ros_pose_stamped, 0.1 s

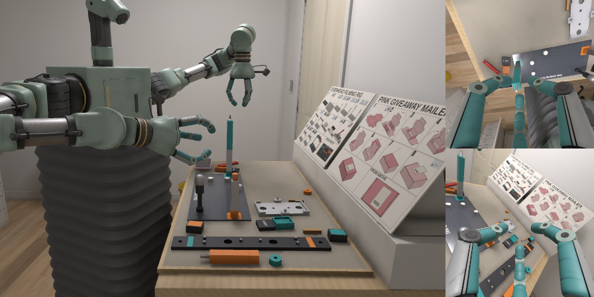R 449 -111 282, 45 86 -22, 89 -47 0, 46, tips 0 -31 146, 26 15 147, -27 15 146. L 354 360 323, 0 0 -100, 72 -69 0, 32, tips 0 24 147, 21 -12 146, -21 -12 147. Base. Camera 810 -762 455, -42 87 -25, 90 43 1
right_pose: {position: {x: 0.4492, y: -0.1110, z: 0.2823}, orientation: {x: -0.668, y: -0.403, z: -0.535, w: 0.324}}
right_gripper: {position: 0.0456}
right_thumb: {thumb_x: 0.0000, thumb_y: -0.0310, thumb_z: 0.1464}
right_index: {index_x: 0.0265, index_y: 0.0151, index_z: 0.1468}
right_middle: {middle_x: -0.0267, middle_y: 0.0154, middle_z: 0.1462}
left_pose: {position: {x: 0.3535, y: 0.3599, z: 0.3227}, orientation: {x: -0.919, y: -0.394, z: -0.001, w: 0.000}}
left_gripper: {position: 0.0324}
left_thumb: {thumb_x: 0.0000, thumb_y: 0.0241, thumb_z: 0.1466}
left_index: {index_x: 0.0208, index_y: -0.0118, index_z: 0.1463}
left_middle: {middle_x: -0.0213, middle_y: -0.0123, middle_z: 0.1470}
base: {forward: 0.0000, left: 0.0000, turn_left: 0.000}

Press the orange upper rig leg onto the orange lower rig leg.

right_pose: {position: {x: 0.4496, y: -0.1106, z: 0.2822}, orientation: {x: -0.669, y: -0.403, z: -0.535, w: 0.324}}
right_gripper: {position: 0.0457}
right_thumb: {thumb_x: 0.0000, thumb_y: -0.0311, thumb_z: 0.1464}
right_middle: {middle_x: -0.0268, middle_y: 0.0154, middle_z: 0.1462}
left_pose: {position: {x: 0.3538, y: 0.3604, z: 0.3225}, orientation: {x: -0.919, y: -0.394, z: -0.001, w: -0.001}}
left_gripper: {position: 0.0326}
left_index: {index_x: 0.0206, index_y: -0.0119, index_z: 0.1463}
left_middle: {middle_x: -0.0212, middle_y: -0.0123, middle_z: 0.1470}
base: {forward: 0.0001, left: -0.0001, turn_left: -0.069}
